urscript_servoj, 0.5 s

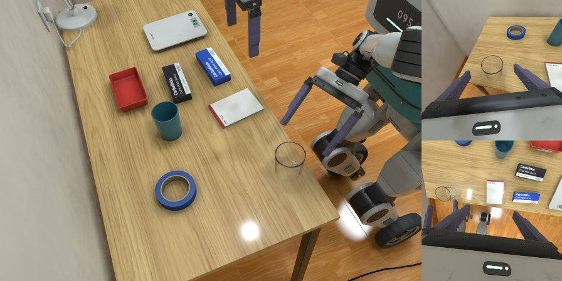R joints 129 32 -108 83 -58 98 -132, 475 -181 1052, 0 0 -100, 0 -100 0, 128. L joints 119 -2 -117 128 -110 93 -31, 411 64 886, 72 26 -64, 34 -94 0, 128. Torso joints 266. Camera 769 534 1666, -13 -58 -81, -93 35 -10
servoj([2.2498, 0.5641, -1.8781, 1.4562, -1.0196, 1.7163, -2.2979]) # right
rq_move(0) # right
servoj([2.0845, -0.0302, -2.0341, 2.2367, -1.9214, 1.6275, -0.5380]) # left
rq_move(0) # left
set_torso([0.266])

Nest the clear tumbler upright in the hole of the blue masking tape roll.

servoj([2.0277, 0.0004, -2.1502, 2.1712, -2.0421, 1.5516, -0.5746]) # left
